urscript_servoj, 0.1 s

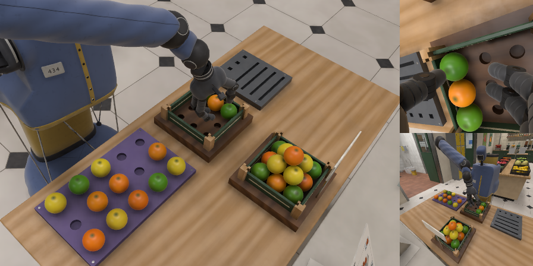R joints 136 7 -114 111 -34 23 -50, 611 270 101, 9 40 -91, -21 -89 -41, 56, tips 0 -39 176, 15 39 178, -15 39 178. Torso joints 390. Base. Camera 1122 -369 945, -43 47 -77, 67 74 8
servoj([2.3804, 0.1254, -1.9813, 1.9321, -0.5953, 0.4075, -0.8727])
rq_move(161)
set_thumb([0.000, -0.039, 0.176])
set_index([0.015, 0.039, 0.178])
set_middle([-0.015, 0.039, 0.178])
set_torso([0.390])
set_base([0.000, 0.000, 0.0000])

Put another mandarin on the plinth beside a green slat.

servoj([2.4428, 0.1505, -2.0039, 1.9806, -0.6929, 0.4730, -0.7382])
set_thumb([0.000, -0.040, 0.176])
set_base([0.000, 0.000, 0.0003])
